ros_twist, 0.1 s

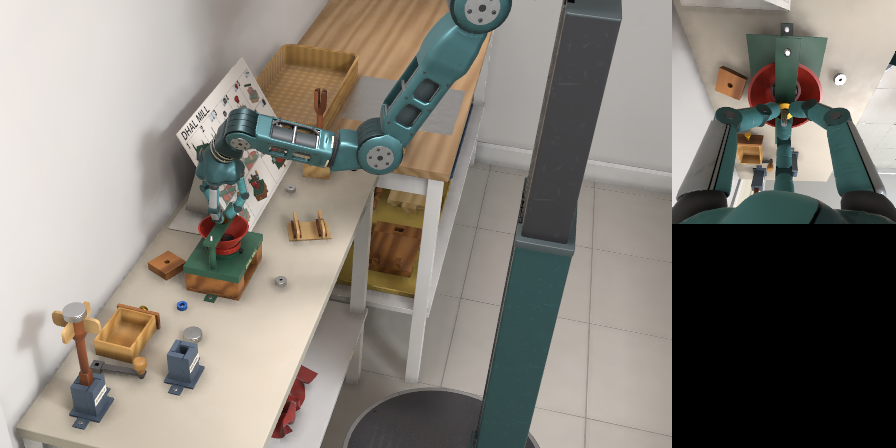R 541 81 165, 1 1 -100, -88 47 0, 13, tips 0 -14 151, 13 8 151, -13 7 151. Base. Camera -31 1494 1229, 18 -79 -58, -97 -25 4

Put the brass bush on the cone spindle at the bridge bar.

twist: {linear: {x: 0.000, y: 0.000, z: 0.000}, angular: {x: 0.02, y: 0.04, z: -0.71}}
gripper: {position: 0.000}
thumb: {thumb_x: 0.000, thumb_y: 0.010, thumb_z: -0.007}
index: {index_x: -0.010, index_y: 0.000, index_z: -0.010}
middle: {middle_x: 0.018, middle_y: -0.009, middle_z: -0.012}
cmd_vel: {linear: {x: 0.000, y: 0.000}, angular: {z: 0.00}}
